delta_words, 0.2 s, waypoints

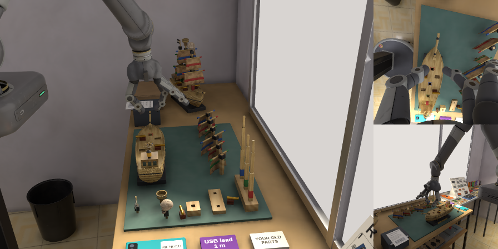R -145 483 1157, 3 100 9, 98 -5 19, 31, tips 0 -28 176, 30 120 161, 0 26 178, -30 124 157. Base. Camera 668, -1 43 90, 100 3 0

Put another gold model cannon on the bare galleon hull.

R right 12 up 21 near 37 tipaway 3 ccw 11 tipleft 1 open 11t500495500i500503497m500506500r500500500 B501500500
